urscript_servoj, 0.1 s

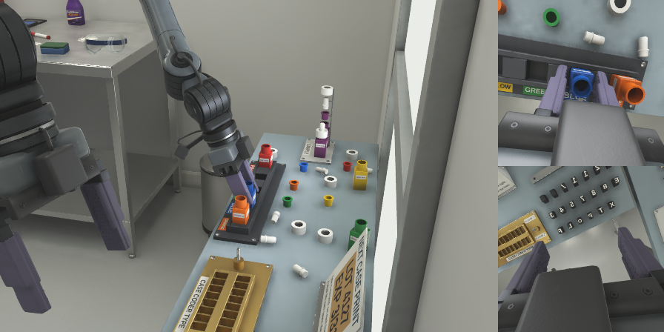R joints -19 -4 4 127 9 -87 -14, 380 -275 272, 34 0 -94, 0 -100 0, 94. L joints -26 29 -32 99 17 -47 44, 267 256 48, 38 11 -92, 27 -96 0, 38. Torso joints 757. Base. Camera 713 -544 586, -43 78 -46, 87 49 1
servoj([-0.3361, -0.0643, 0.0749, 2.2152, 0.1502, -1.5257, -0.2482]) # right
rq_move(0) # right
servoj([-0.4515, 0.4983, -0.5549, 1.7194, 0.2998, -0.8280, 0.7609]) # left
rq_move(153) # left
set_torso([0.757])
set_base([0.000, 0.000, 0.0000])

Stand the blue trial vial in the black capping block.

servoj([-0.4528, 0.4994, -0.5543, 1.7233, 0.3002, -0.8304, 0.7604]) # left
set_base([0.000, 0.000, 0.0001])
